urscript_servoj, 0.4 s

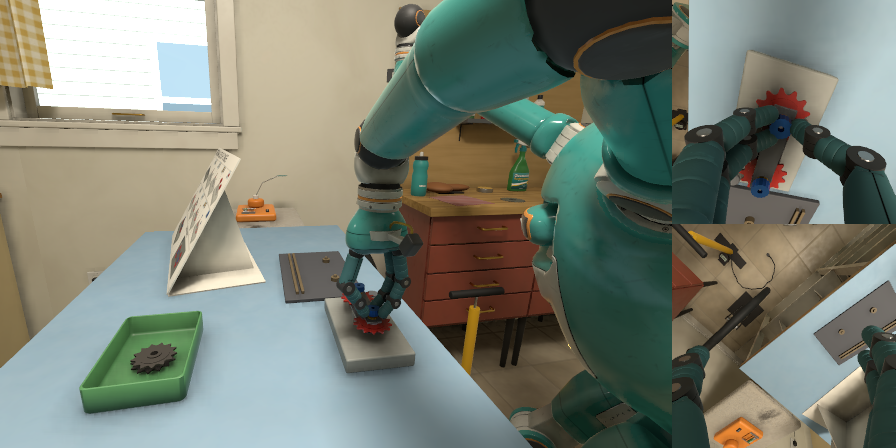R joints 135 64 -67 87 115 -115 -29, 478 -167 341, 0 0 -100, 0 100 0, 126, tips 0 -75 146, 12 74 147, -12 74 147. L joints 134 96 -113 131 -80 72 107, 387 291 74, 1 0 -100, 65 76 1, 9, tips 0 14 145, 12 -13 147, -12 -12 147. Torso joints 401. Base. Camera 253 725 318, 40 -88 -26, -91 -42 3
servoj([2.3545, 1.1115, -1.1727, 1.5106, 2.0159, -2.0022, -0.5100]) # right
rq_move(0) # right
set_thumb([0.000, -0.075, 0.146]) # right
set_index([0.012, 0.074, 0.147]) # right
set_middle([-0.012, 0.074, 0.147]) # right
servoj([2.3464, 1.6747, -1.9689, 2.2900, -1.4044, 1.2613, 1.8646]) # left
rq_move(237) # left
set_thumb([0.000, 0.014, 0.145]) # left
set_index([0.012, -0.013, 0.147]) # left
set_middle([-0.012, -0.012, 0.147]) # left
set_torso([0.401])
set_base([0.000, 0.000, 0.0000])

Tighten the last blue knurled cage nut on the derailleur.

servoj([2.3578, 1.1108, -1.1719, 1.5089, 2.0163, -2.0046, -0.5094]) # right
servoj([2.3395, 1.6714, -1.9557, 2.2874, -1.4006, 1.2623, 0.9081]) # left
rq_move(255) # left
set_thumb([0.000, 0.001, 0.140]) # left
set_index([0.012, -0.004, 0.143]) # left
set_middle([-0.012, -0.002, 0.143]) # left
set_base([0.000, 0.000, 0.0002])
